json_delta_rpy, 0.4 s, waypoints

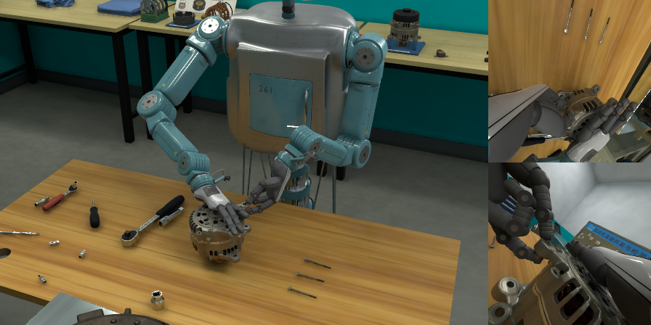R 596 20 92, 33 37 -87, 62 61 50, 28, tips 55 104 74, 26 139 102, 4 153 102. L 508 40 157, 79 -61 -2, 1 -1 100, 0, tips 17 -59 113, 13 -86 124, 6 -45 62. Base. Camera 1671 512 958, -81 -33 -48, -38 93 -1

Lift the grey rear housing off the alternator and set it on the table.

{"right": {"position": {"x": -3.4, "y": -0.4, "z": -20.0}, "rotation": {"roll": 0.5, "pitch": -0.6, "yaw": -0.1}, "grip": 0.30, "thumb": {"thumb_x": 1.4, "thumb_y": 0.2, "thumb_z": 0.1}, "index": {"index_x": 1.1, "index_y": 3.9, "index_z": -5.0}}, "left": {"position": {"x": 0.5, "y": 0.5, "z": 10.9}, "rotation": {"roll": -0.5, "pitch": -0.5, "yaw": 0.0}, "thumb": {"thumb_x": 4.2, "thumb_y": -16.0, "thumb_z": -12.9}, "index": {"index_x": 14.7, "index_y": 72.5, "index_z": -33.4}, "middle": {"middle_x": -0.1, "middle_y": 0.0, "middle_z": 0.9}}, "base": {"forward": -0.1, "left": 0.0, "turn_left": 0.0}}
